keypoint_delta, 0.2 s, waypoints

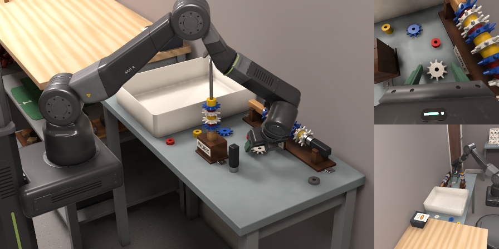R 192 960 1575, -17 75 63, 96 0 27, 72. Base. Camera 979, -2 49 87, 100 4 0

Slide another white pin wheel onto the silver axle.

R500500500539500511462500490 B500500500
